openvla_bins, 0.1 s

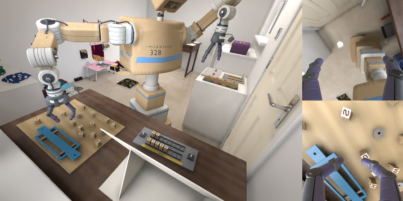R -433 91 692, -9 83 55, 91 -16 39, 38, tips 0 -28 146, 0 27 146. L 362 -249 832, -10 84 54, -84 22 -50, 126, tips 0 75 146, 0 -74 147. Base. Camera 1292, 10 -84 -54

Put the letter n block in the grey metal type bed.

106 125 128 127 134 132 77 128 128 128 128 128 128 128 128 128 128 128 128 255 128 128 128 128 128 128 128 128 128
